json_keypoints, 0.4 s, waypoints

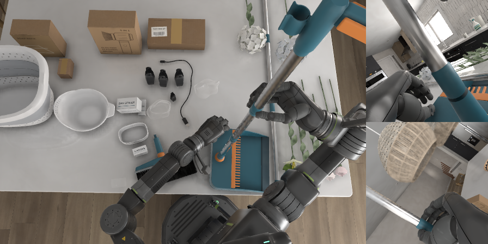R 237 -245 1596, 49 85 17, 86 -51 4, 15, tips 15 30 124, 21 60 125, 4 59 125, -13 59 122, -27 57 109. L 300 -322 1028, -11 -58 -81, 2 81 -58, 8, tips 15 -36 124, 21 -58 126, 3 -59 125, -13 -59 122, -27 -61 109. Camera 202 10 2171, 19 -20 -96, -70 -72 1
{"right": {"points": [177.6, -347.6, 1575.3, 222.0, -236.6, 1595.6, 251.8, -254.2, 1596.9], "thumb": [15.5, 30.1, 123.9], "index": [21.4, 60.2, 125.2], "middle": [4.2, 59.2, 125.3], "ring": [-12.6, 59.0, 122.3], "little": [-27.1, 57.3, 109.5]}, "left": {"points": [312.6, -252.8, 1125.2, 300.0, -310.8, 1020.0, 299.4, -333.2, 1036.0], "thumb": [14.9, -35.9, 124.3], "index": [20.8, -58.1, 125.6], "middle": [3.4, -58.7, 125.0], "ring": [-12.5, -58.5, 121.9], "little": [-27.4, -60.7, 109.3]}}

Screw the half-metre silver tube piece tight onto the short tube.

{"right": {"points": [145.8, -323.8, 1575.0, 227.7, -237.9, 1595.9, 241.1, -253.4, 1596.8], "thumb": [15.9, 54.0, 114.9], "index": [20.1, 47.4, 120.7], "middle": [4.4, 52.4, 122.2], "ring": [-11.9, 53.3, 120.2]}, "left": {"points": [312.8, -253.2, 1120.9, 300.4, -306.6, 1012.6, 299.7, -337.1, 1034.2], "thumb": [12.3, -25.9, 126.2], "index": [21.5, -58.2, 125.1], "middle": [3.4, -59.2, 125.1], "ring": [-12.6, -58.4, 121.9], "little": [-27.4, -61.1, 109.3]}}
